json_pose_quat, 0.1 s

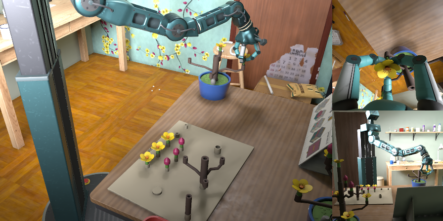R 698 171 186, 0 0 -100, -100 0 0, 8, tips 0 -13 135, 10 6 135, -10 6 136. Base. Camera 248 -1156 824, 7 83 -55, 100 -8 0
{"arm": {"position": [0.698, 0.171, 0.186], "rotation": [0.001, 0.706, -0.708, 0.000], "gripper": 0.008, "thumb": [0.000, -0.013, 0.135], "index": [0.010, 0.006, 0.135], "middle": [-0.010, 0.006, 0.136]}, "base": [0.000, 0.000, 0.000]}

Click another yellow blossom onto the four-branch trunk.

{"arm": {"position": [0.698, 0.171, 0.181], "gripper": 0.000, "thumb": [0.000, -0.005, 0.130], "index": [-0.003, -0.001, 0.125], "middle": [0.003, -0.001, 0.125]}}
